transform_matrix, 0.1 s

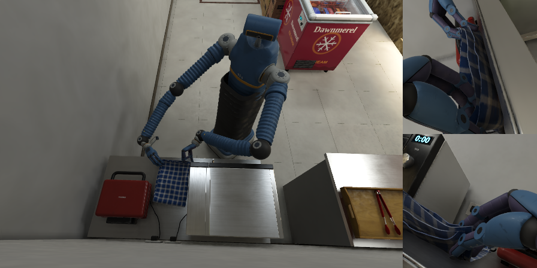R 924 78 929, -11 85 -51, 27 52 81, 4, tips 15 27 144, 25 47 144, 6 47 142, -11 42 138. L 787 205 936, 60 68 -42, -80 53 -28, 25, tips 5 7 144, 20 -36 136, 5 -30 135, -10 -35 58. Camera 1007 640 2267, -30 -37 -88, -77 64 0
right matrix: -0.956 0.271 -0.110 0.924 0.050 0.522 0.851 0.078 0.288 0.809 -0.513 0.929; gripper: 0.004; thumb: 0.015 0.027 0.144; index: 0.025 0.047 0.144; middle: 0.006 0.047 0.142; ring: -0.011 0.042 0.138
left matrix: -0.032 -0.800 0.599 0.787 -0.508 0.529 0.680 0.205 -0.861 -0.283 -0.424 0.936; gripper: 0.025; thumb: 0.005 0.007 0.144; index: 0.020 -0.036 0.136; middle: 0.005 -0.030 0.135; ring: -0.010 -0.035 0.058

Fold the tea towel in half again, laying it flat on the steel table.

right matrix: -0.955 0.273 -0.111 0.925 0.051 0.523 0.851 0.078 0.291 0.808 -0.513 0.929; gripper: 0.000; thumb: 0.015 0.030 0.144; index: 0.023 0.041 0.142; middle: 0.006 0.045 0.142
left matrix: -0.033 -0.802 0.597 0.786 -0.509 0.527 0.681 0.206 -0.860 -0.281 -0.425 0.936; gripper: 0.026; thumb: 0.005 0.012 0.143; index: 0.020 -0.034 0.135; middle: 0.005 -0.027 0.133
